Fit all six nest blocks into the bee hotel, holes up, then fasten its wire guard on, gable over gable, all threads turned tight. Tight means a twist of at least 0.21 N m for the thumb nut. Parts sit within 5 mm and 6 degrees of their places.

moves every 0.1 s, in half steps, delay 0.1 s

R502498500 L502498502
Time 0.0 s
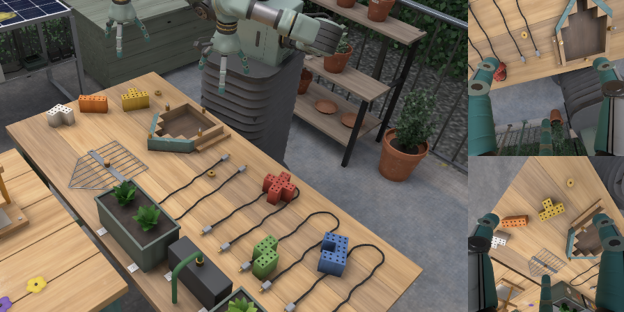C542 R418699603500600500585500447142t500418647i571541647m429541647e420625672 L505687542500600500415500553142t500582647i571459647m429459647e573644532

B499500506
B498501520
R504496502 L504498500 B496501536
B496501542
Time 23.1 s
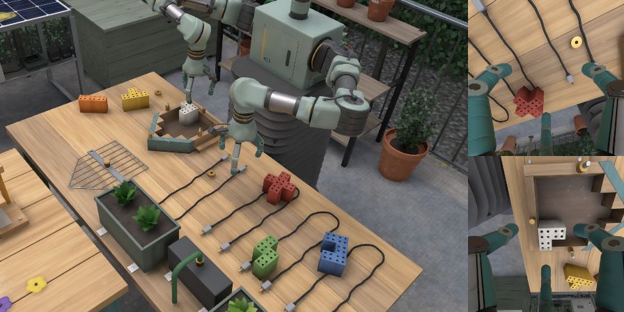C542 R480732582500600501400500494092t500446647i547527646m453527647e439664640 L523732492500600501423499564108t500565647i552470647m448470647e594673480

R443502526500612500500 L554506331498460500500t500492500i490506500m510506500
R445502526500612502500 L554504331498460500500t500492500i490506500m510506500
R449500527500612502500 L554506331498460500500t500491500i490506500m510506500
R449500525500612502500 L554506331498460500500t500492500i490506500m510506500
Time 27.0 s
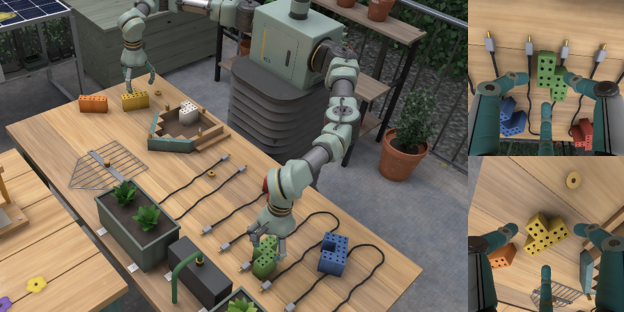C542 R424743607500600499574500433092t500446647i547527646m453527647e440686676 L543742424500600500402500519059t500538647i532482647m468482647e587680480

hold
hold
R502510500
R502524500
R504542500
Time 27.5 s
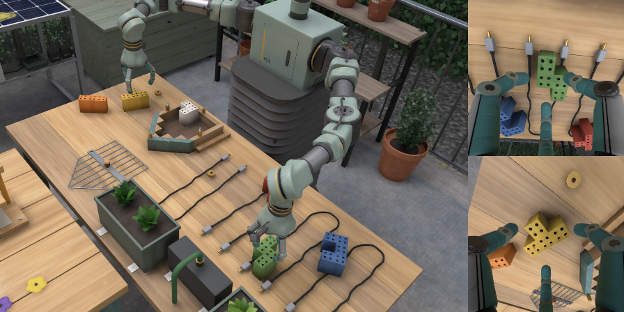C542 R424744607500600499574500433092t500446647i547527646m453527647e440687676 L543742424500600500402500519059t500538647i532482647m468482647e587680480

R504554500
R504554500
R502544500t500504500i496498500m504498500
R500528500t500505500i495497500m504497500
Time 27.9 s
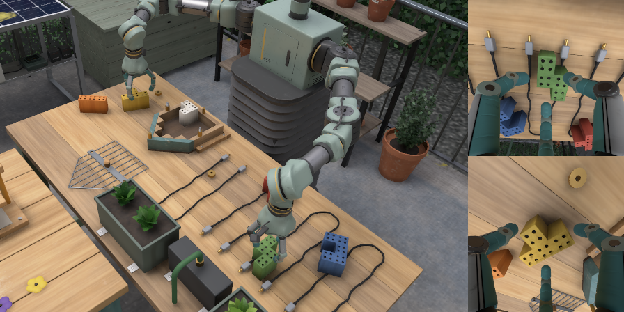C542 R424752607500600500575500433091t500446647i546527646m453527647e440690676 L543742424500600500402500519059t500538647i532482647m468482647e587680480

Rt500505500m504497500
Rt500505500i496497500m504497500
Rt500505500i496497500m504498500
R502498502t500505500i496497500m505498500
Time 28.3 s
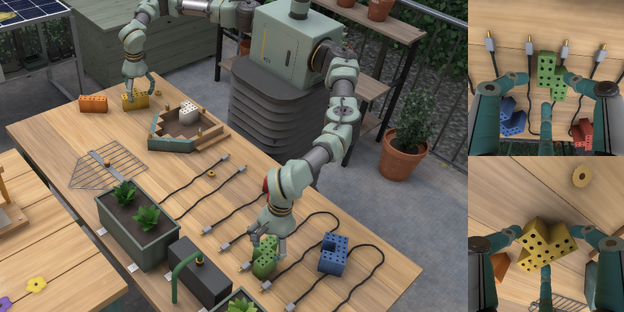C542 R424754607500600499574500433079t500453647i541524646m458524647e440691676 L543742424500600500402500519059t500538647i532482647m468482647e587680480

Rt500500499i500500501m504498500
Rt500501500i499499500m501499500
Rt500505499i494497499m505496499
Rt500509499i489494498m509494498
R502494502t500510499i488493498m511493498 L502496504
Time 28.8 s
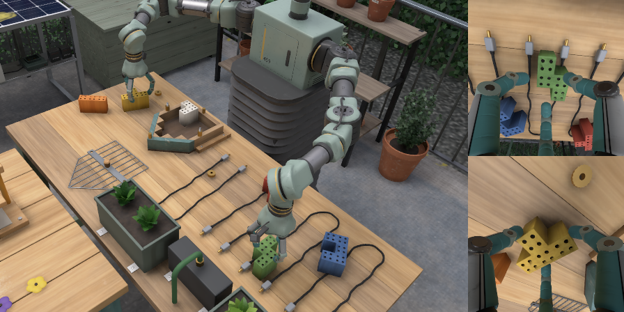C542 R424754607500600499574500433075t500454646i539523646m461523646e440691676 L543742424500600500402500519059t500538647i532482647m468482647e587680480

R502476502500498500500i490493498
R504454500500492500500t500510499
R508420497500474500500i494495499m508492499
R515394490500454502500
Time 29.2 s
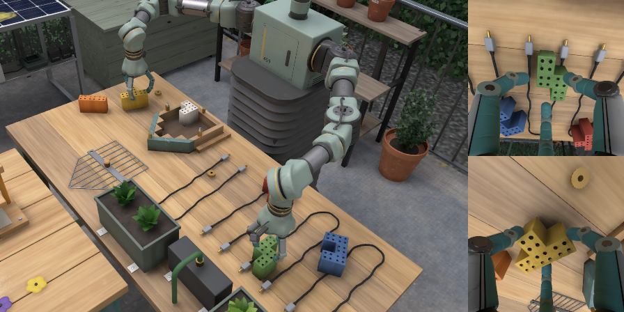C542 R424749607500600500577500436072t500455647i536522646m462523646e440689676 L543742424500600500402500519059t500538647i532482647m468482647e587680480

R526384483500428502500
R535388474500410502500e493436467
R542410468502396500500i494494499m508491498e494440465
R544430467502390500500e494448461
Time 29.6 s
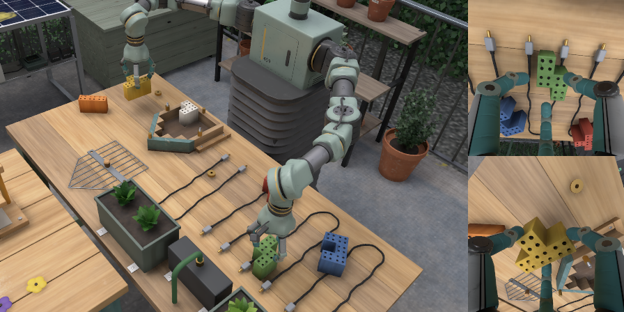C542 R428733603500600500596500472072t500455647i536522646m462523647e440680673 L543742424500600500402500519059t500538647i532482647m468482647e587680480

R544450467500386500500e496458465
R544464469500386500500
R544474469500386500500m508490498
R542480468500386500500
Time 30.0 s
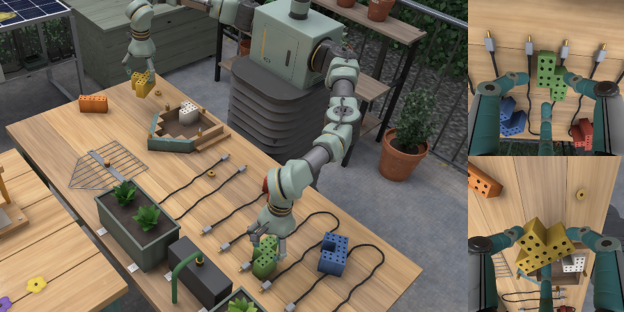C542 R434727598500600500595500530072t500454647i536521646m462522647e439674668 L543742424500600500402500519059t500538647i532482647m468482647e587680480

R542484468500386500500
R540488468500386500500
R541492470500386500500
R539494472500386500500t500509498i496495499m508490498
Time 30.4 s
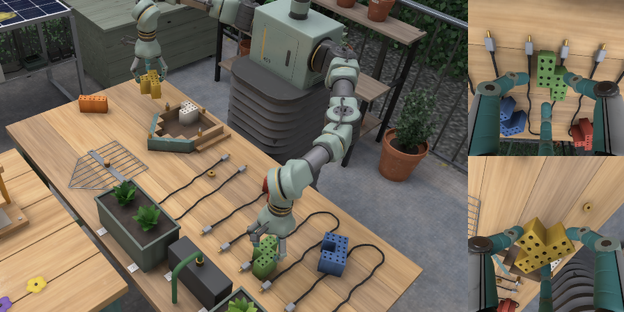C542 R440725593500600500562500578072t500454647i536521646m462522647e439671664 L543742424500600500402500519059t500538647i532482647m468482647e587680480

R539494472500386500500
R539496472500386500500
R539498470500386500500
R542500468498386500500
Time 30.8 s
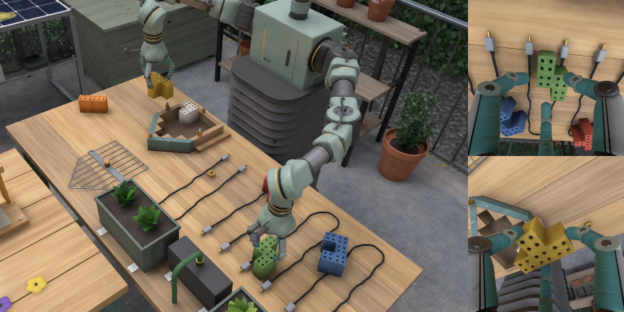C542 R446725588500600500508500600072t500454646i536520646m461521647e439668659 L543742424500600500402500519059t500538647i532482647m468482647e587680480

R544500467498386500500
R546502467500386500500
R548504465500386500500
R548510463500386500500
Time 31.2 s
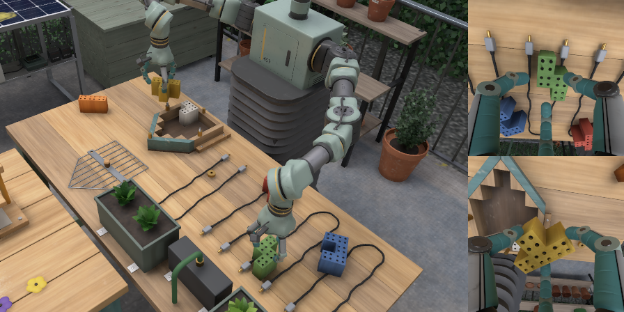C542 R453726583499600500451500587072t500454646i536520646m461521647e439666652 L543742424500600500402500519059t500538647i532482647m468482647e587680480

R553518459500390500500
R552528461500398500500
R544536469500420500500
R530540479500446498500
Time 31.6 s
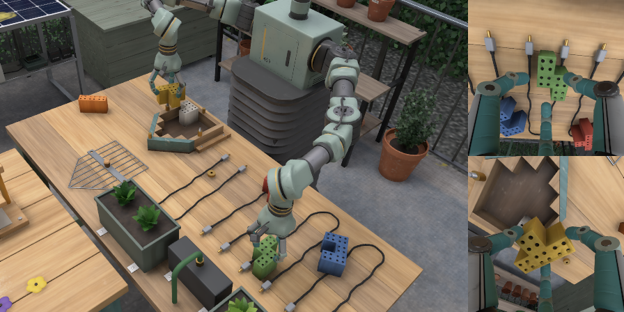C542 R460730577499600500413500549072t500454646i536520646m461521647e439666644 L543742424500600500402500519059t500538647i532482647m468482647e587680480

R515530490500470498500t500510499i497496500
hold
hold
hold
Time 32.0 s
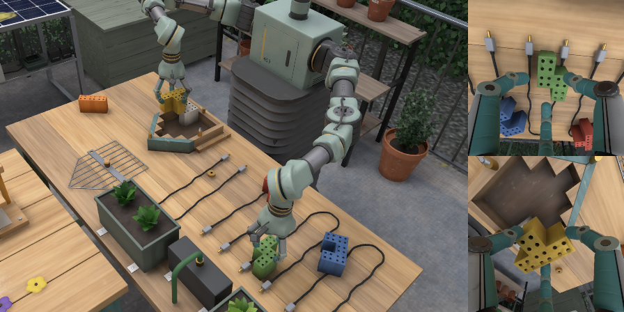C542 R462734575500600500407500537072t500454646i537519647m461521647e439668642 L543742424500600500402500519059t500538647i532482647m468482647e587680480

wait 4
R500498504500500502500
hold
hold
hold
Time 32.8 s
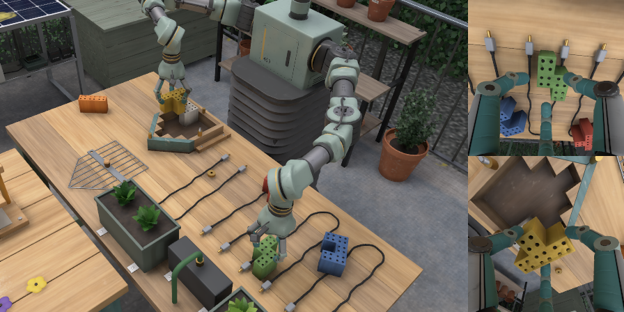C542 R462734575500600500407500537072t500454647i537519647m461521647e439668642 L543742424500600500402500519059t500538647i532482647m468482647e587680480

R498500502500496500500 L502510504
R496504500502494500500 L504524504
R496510500502494500500 L504544504
R498516500i496498499 L504556504
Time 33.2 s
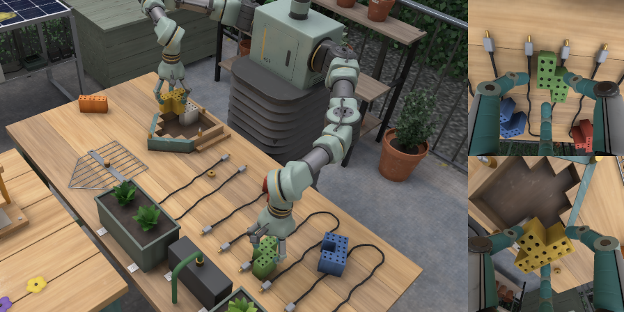C542 R461735575499600500406499535072t500454647i537519647m461521647e439668641 L543745424500600500402500519059t500538647i532482647m468482647e587682480

R500520502 L502554504
R500522502 L502544504t500495500i496502500m504502500
R500524502 L502526504t500494500i495503500m505503500
R500524502 Lt500494500i495503500m505503500
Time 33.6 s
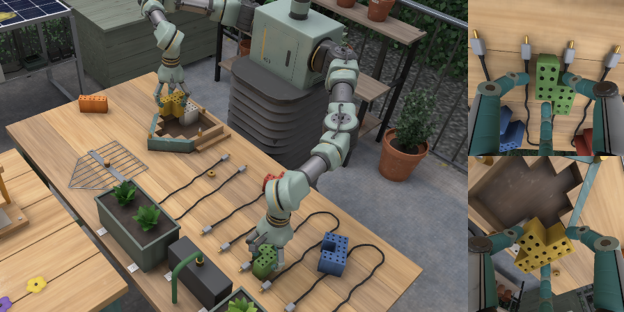C542 R461738575499600501406499534072t500454647i537520647m461521647e438670641 L543753424500600500402500519052t500534647i530483647m470483647e587686480

R502524502 Lt500494500i495503500m505503500
R502526502 Lt500494500i495503500m505503500
R502532502 Lt500494500i495503500m501500500
R502542504 Lt500499500i495503500
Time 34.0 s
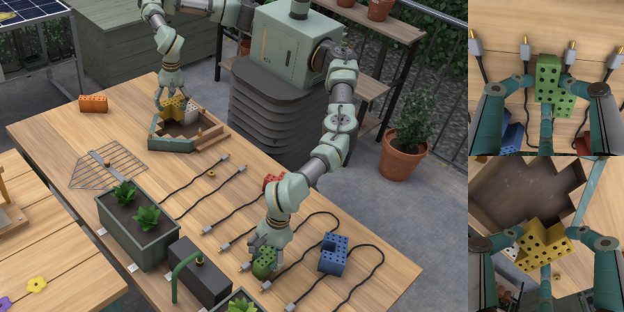C542 R461743575499600501406499534072t500454647i537519646m461521647e438672640 L543754424500600500402500519041t500528647i524486647m474485647e587687480

R500546504 Li495503499
R502546504 Lt500496498i497502498m505503498
R500536504 Lt500491497i494503497m509506497
R500526502 Lt500488496i491506496m513508495
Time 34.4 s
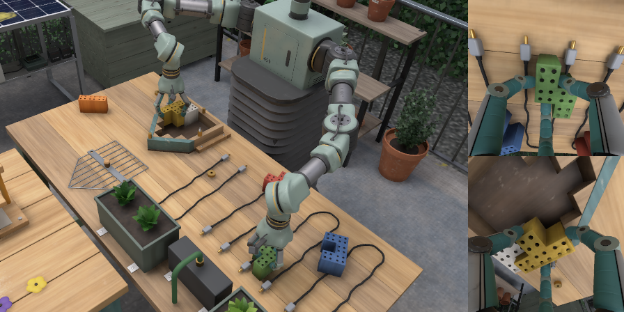C542 R461750575499600501406499534072t500454647i537519646m461521647e437677640 L544754424500600500402500519039t500527647i522487646m475485647e587687480

Lt500490497i491505496m511507496
R500506502t500508499i498499500m506493499 Lt500492498i493505497m508506497
Rt500503500i499500500m502498500 Lm508507497
Rt500499500i501500500m499500500
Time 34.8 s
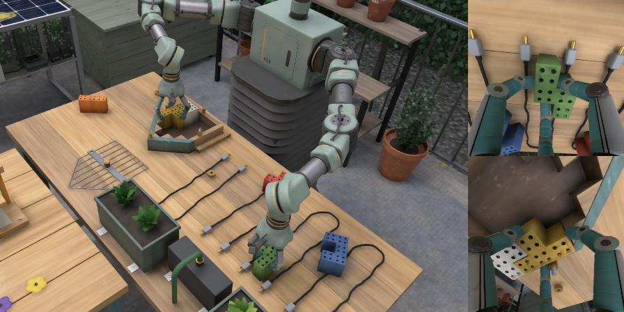C542 R461752575499600501406499534073t500453647i537519647m461521647e437678639 L544754424500600500402500519038t500526647i522487646m475484647e587687480

Rt500498500i502501500m498501500
Rt500497500i503502500m497502500
Rt500496500i504503500m496502500
Rt500493500i508506500m494505500
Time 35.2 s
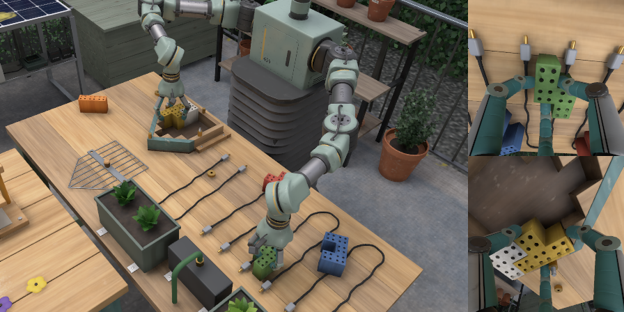C542 R461752575499600501406499534079t500450647i539521647m458523647e437678639 L544754424500600500402500519038t500526647i522487646m475485647e587687480

Rt500496500
Rt500499500i505504500m497503500
hold
hold
hold
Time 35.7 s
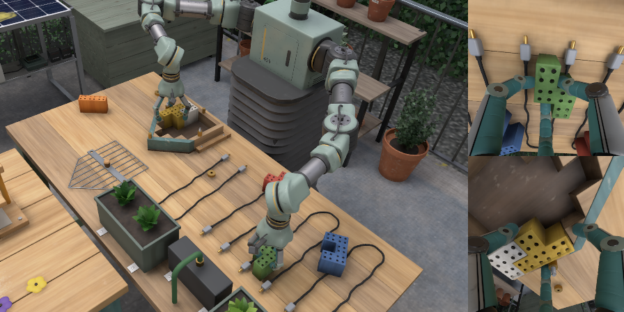C542 R461752575499600501406499534091t500446647i546526647m453526647e437678639 L543754424500600500402500519038t500526647i522487646m475485647e587687480

hold
hold
L499496506
hold
hold
Lt500492497m507508497
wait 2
R502480502t500508500i495498500m507496500 L501476506
R496460504500502500500t500510500m509495500 L499452508
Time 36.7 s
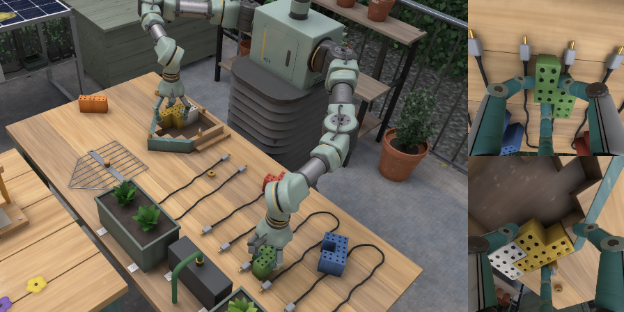C542 R461752575499600501406499534090t500447647i546526647m454526647e437678639 L543754424500600500402500519038t500526647i522487646m475485647e587687480

R469442509500520500500t500505500m504498500 L494414517
R438436517500542500500t500499500i496497500 L482386536
R407444524500568500500t500500499i500499500m501500500 L462378568
R388458528498588500500t500505499i496497499m506497499 L439388602t500490496i492506497m510508496
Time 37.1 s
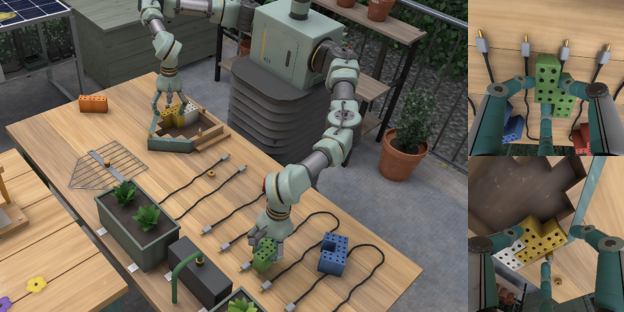C542 R456744576499600501411499545078t500453647i541523647m459523647e437673644 L542743426500600500402500519038t500526647i522487646m475485647e590678480

R384472528498600500500t500503500i497499500m503499500 L422418628i491506496m511509496
R386482528500608500500t500503500i495498499m504498499 L412448645t500489496i490507496
R393486525500610500500t500506500i491495499m508496499 L407470653
R399488525500612500500t500501500i500500501m499500500 L403484656500502500500m511509495
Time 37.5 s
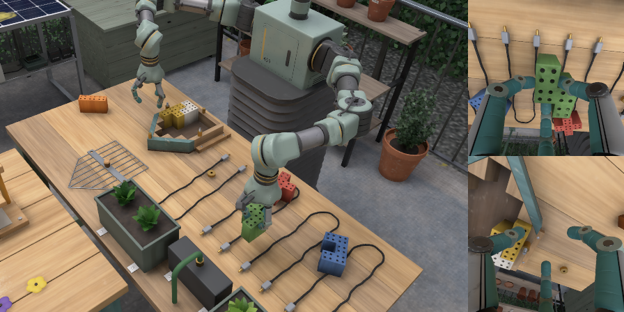C542 R439740580501600501444500583070t500457646i537521646m463521646e437674650 L530731444500600499402500519037t500526647i521487646m475485647e592672480

R403490524500612502500i502501501m498501501 L402490658
R405490524500612502500 L402494658
R407492522500612502500t500498500m498501500 L402494660
R407492522500612502500 L402496658
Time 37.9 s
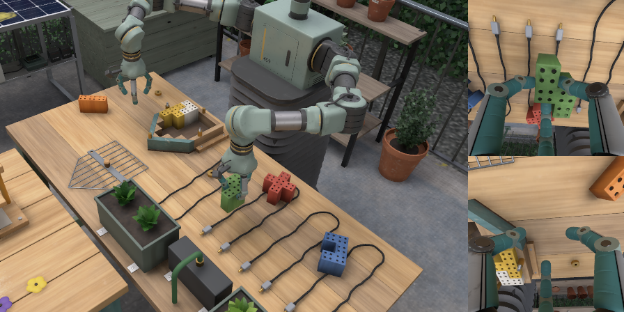C542 R424739583501600500499500600069t500458646i537521647m463521647e437675652 L515729468500600499402500520037t500526647i521487646m475486647e584671482

R407492522500612502500 L402494658
R405490522500612502500 L405494657
R405490522500612502500 L405494657
R401490523500612500500 L405496657
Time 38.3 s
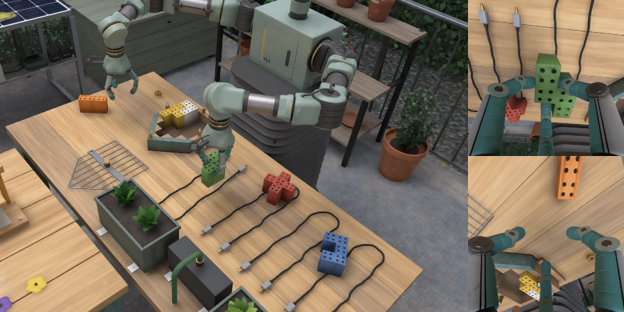C542 R409738586501600500555500584071t500457646i537522647m462522647e437677651 L500729491500600499402500520037t500526647i521487646m475486647e569670486

R395492525500612502500 L402496658
R391496524500610502500 L403496656
R391502524500598502500 L407494651
R395508523500586502500 L412494645
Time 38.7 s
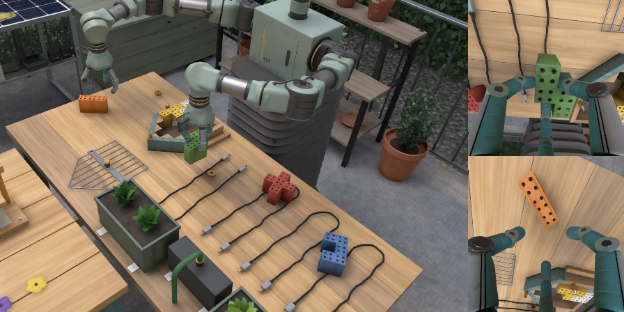C542 R393737590500600500592500540071t500457646i537522647m462522647e437678645 L485729515500600499402501520037t500526647i521487646m475486647e551670496

R417518519500564502500 L412496643
R446528514500542502500 L410498647
R473528509500522502500 L410504647e391516615
L414510644e399522620
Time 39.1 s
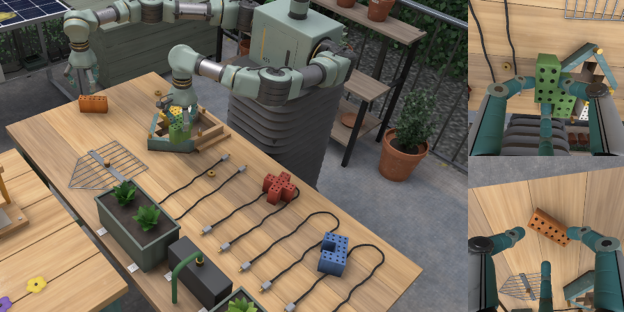C542 R380741592501600499600499507071t500457646i537522647m462522647e438681634 L471729536500600499402501520037t500526647i521487646m475486647e534670511

L431520617
L453528581i492507496
L475526546
hold
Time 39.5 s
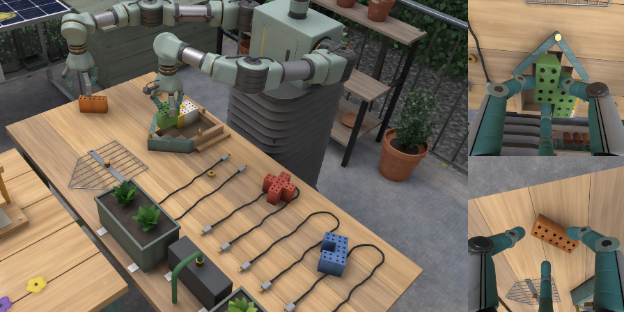C542 R379743593500600499600500505071t500457646i537522647m462522647e438682633 L460732554501600499402501520037t500526647i522488646m475486647e524674524

hold
L502500502
hold
hold
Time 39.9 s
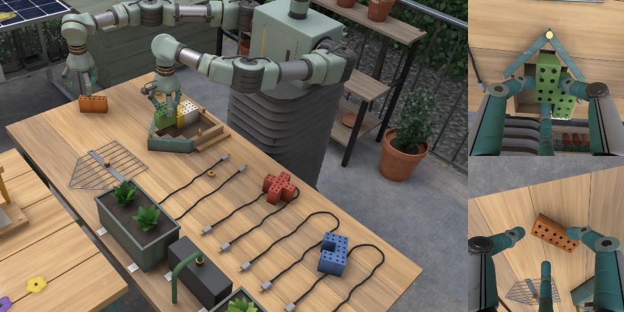C542 R379743593500600499600500505071t500457646i537522647m462522647e438682633 L459734555500600500402500520037t500526647i522488646m475486647e523675525

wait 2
R508496501
R510496499 L506498497
R512496499 L507498495
hold
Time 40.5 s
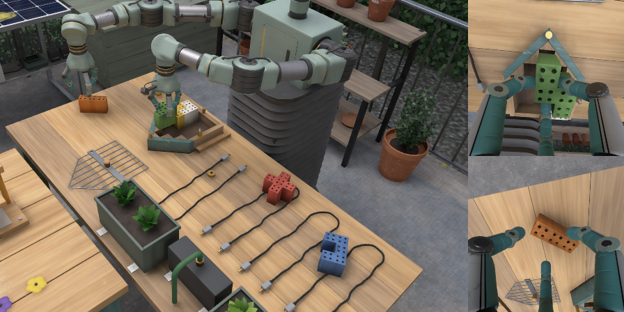C542 R379743593500600499600500505071t500457646i537522647m462522647e438682634 L459734555500600500402500520037t500526647i522488646m475486647e523675524

hold
hold
hold
R506508503 L504498500504500502500
R506522503 L502500500506498505500
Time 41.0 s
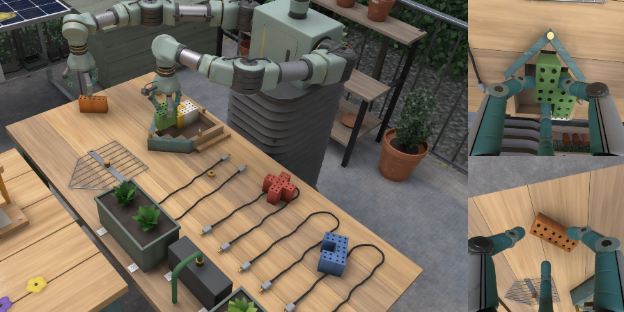C542 R380743592500600499600500505071t500457646i537522647m462522647e438682634 L460734555500600500402500520037t500526647i522488646m475486647e524675524

R508542503 L502508500
R508554501 L502514500
R508552501 L504520502
R506544503t500504500i496498500m504498500 L504522502502500500500
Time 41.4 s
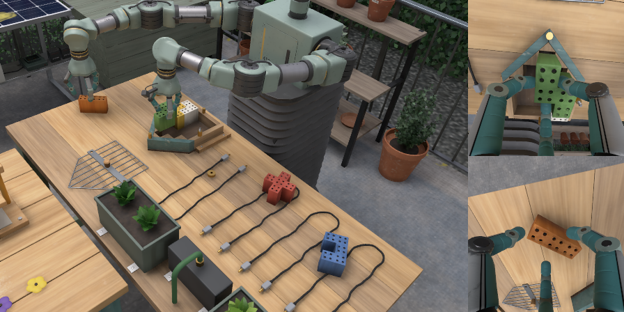C542 R380750593500600500600500505071t500457646i537522647m462522647e437686635 L459736555498600502402498519037t500526647i522488646m475486647e524677522

Rt500505500i496497500 L504524500
R506512501i496497500m504498500 L504522500
Rt500505500i495497500m504498500 L504524498
Rt500505500i495498500m504497500 L504526500
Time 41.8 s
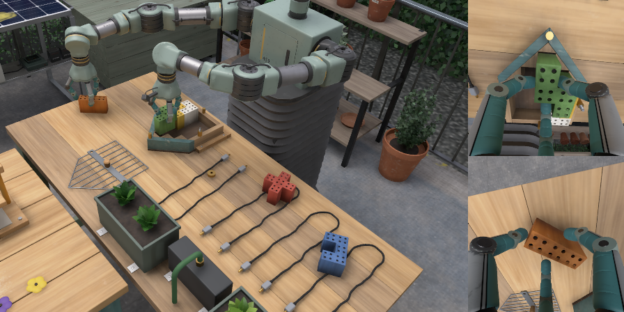C542 R380754593500600499600500505061t500462646i533519647m466520647e438688635 L459740555498600503402498519037t500526647i522488646m475486647e524680522

Ri495498500m504497500 L504532500
Rt500499500i495497500m504497500 L502540500
Ri495497500m504498500 L502544500
Ri495497500m504498500 L502544500
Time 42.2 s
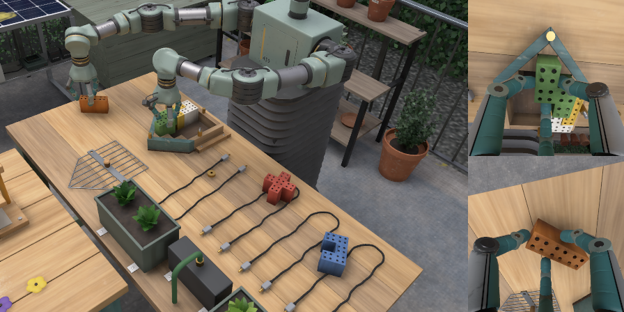C542 R380754593500600499600500505051t500463646i527516647m471516647e438688634 L459746555498600503402498519037t500526647i522488646m475486647e524684522

Ri495497500m504498500 L502536500
Ri495497500m504498500 L504526500
Ri495497500m504498500 L504514500i493506497m511509495
Ri495497500m504498500 Lt500492497i494505498m509507497
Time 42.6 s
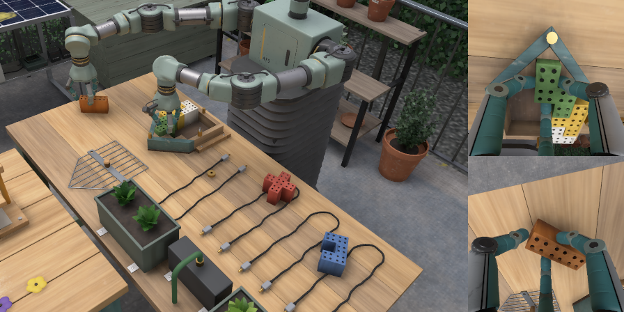C542 R380754593500600499600500505045t500462646i522513647m475514647e438688634 L459752555498600503402498519037t500526647i522488646m475486647e524687522

Ri498499499m501500500 Lt500497499i498502499m503502499
Rt500504499i494497497m505497498 Lt500501500i501500500m499500500
Rt500508498i490495495m509495496 Lt500502500i502499500m498499500
Rt500509498i488494495m512494495 Lt500503500i503498500m497499500
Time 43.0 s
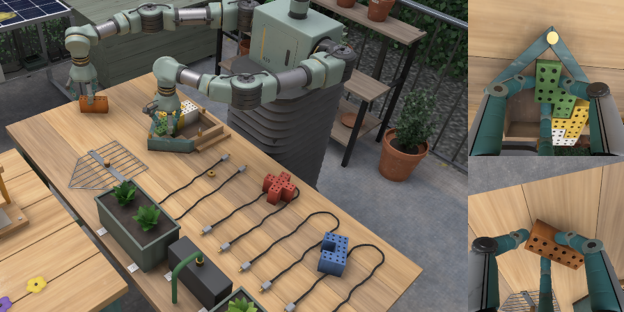C542 R380754593500600499600500505041t500465646i521511646m476513646e438688634 L459752555498600503402498519041t500528647i523487646m474485647e524688522

Lt500504500i504498500m496498500
Lt500509500i508495500m494497500
Lt500507499m496498499
Lt500504499
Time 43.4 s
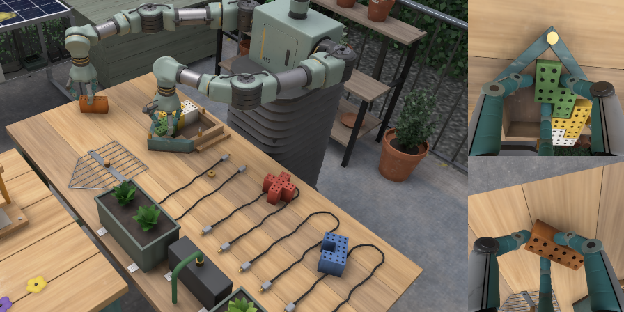C542 R380754593500600499600500505040t500466646i520510646m476513646e438688634 L459752555498600503402498519055t500536647i529483646m469482647e524688522

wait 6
Ri489496496
hold
hold
R506476501 L504478500t500509500i510494500m492495500
R508452501i488497495m512496496 L508458499t500517500i519489500m485491500
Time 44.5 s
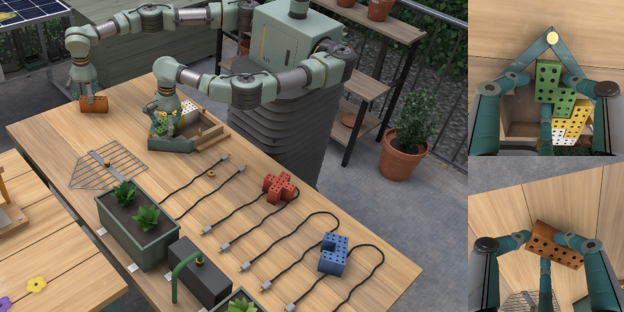C542 R380754593500600499600500505040t500466646i520510646m476513646e438688634 L459752555498600503402498519057t500537646i531482646m468482646e524687522

R516412500500494500500 L528428485500504500500t500517500i519489500m484491500
R530380497500484500500 L556412468500512500500t500511500i510494500
R561364491500470500500 L593418444500522500500m495497500e568450415
R594366484502458500500 L623438425500532500500i499500500e594462391
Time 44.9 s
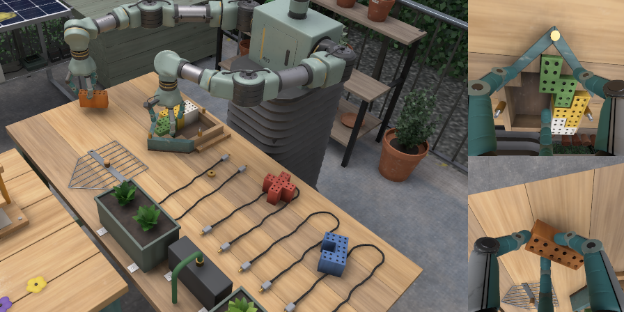C542 R381742592500600499600500509039t500467646i520511646m476513646e437680639 L463742553498600502402498522095t500555646i549471647m452473646e528680516

R631394478502440500500 L644462411500540500500e613478381
R656424473502424500500 L653480404498546500500
R670456470500410500500 L657490402498552498500
R678478469500400498500 L657496402498556498500
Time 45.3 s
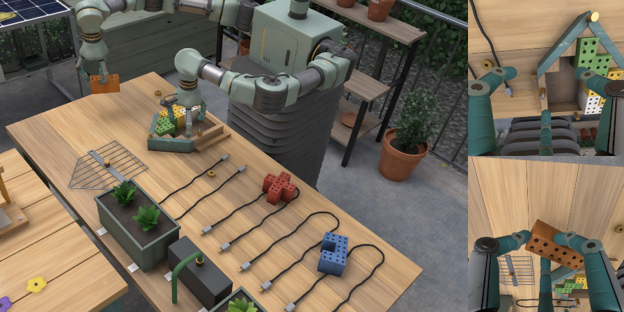C542 R399727588499600500592501539039t500467646i520511646m476513646e438671650 L483736539498600502409497541096t500556647i549471647m452472646e547676498

R678490469500394498500 L659496403498560498500
R676496469500390498500 L659496403498562498500
R674498469500388498500 L659496403498562498500
R672498468500386498500 L659496403498560498500
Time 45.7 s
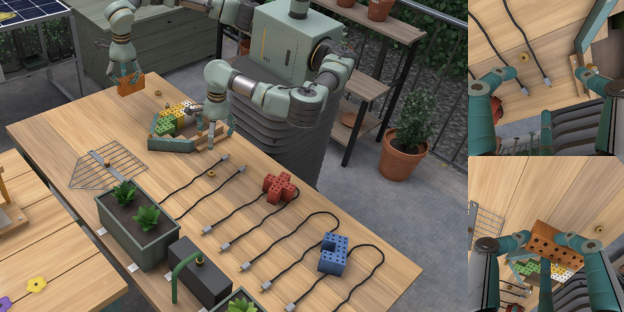C542 R425725584499600500559501581039t500467646i520511646m476513646e438669653 L507736524499600501426498567096t500556647i549471647m452472646e570673485

R672498468500386498500 L657496404498558500500
R672496468500388498500t500505499m513496496 L657498404498558500500
R674498469500390498500 L657500404498554500500
R677498467500392500500 L655502404498550500500
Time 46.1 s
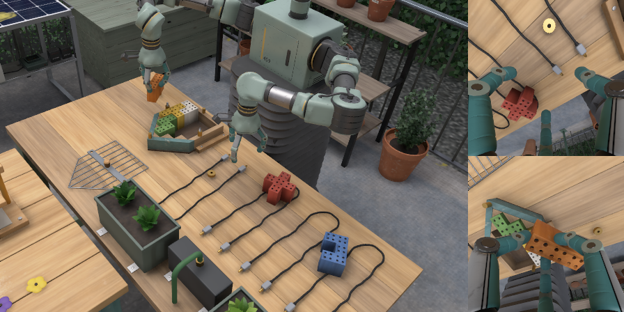C542 R451725578500600500504500600039t500467646i520511646m476513646e438667646 L530736509499600500449499586096t500556647i549471647m452472646e598671480

R679502467500398500500 L649510409498542498500
R679508467500406500500e519500379 L634520418498536498500
R668520470502420498500 L601532441500524498500
R649532476502434498500 L564538463500516500500
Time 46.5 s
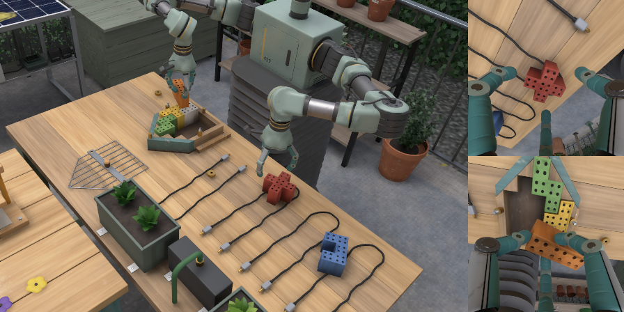C542 R478726573499600500453500588039t500467646i520511646m476513647e441666630 L552738495500600500470500595096t500556647i549471647m452472646e623674482

R608542484500454498500 L530530483
R567544491500472498500 L511518495
R534534498
Rt500504499i487497495m514496495
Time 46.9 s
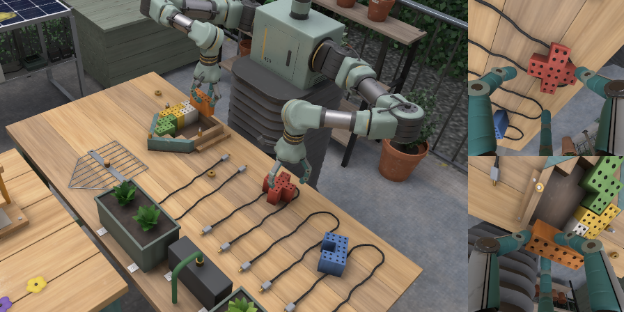C542 R494732569500600500432499574039t500467646i520511646m476513647e444669617 L558743491499600500475500597096t500556647i549471647m452472646e627676483

hold
hold
Ri488497495m513497495
hold
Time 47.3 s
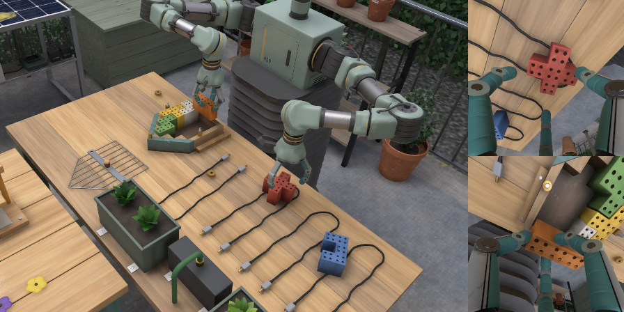C542 R495734569500600500432500573039t500467646i520511646m476513647e444670616 L558743492499600500474500597096t500556647i549471647m452472646e628676483

hold
Ri487497495
R498498504 L500496504
R493498505 L497496506
hold
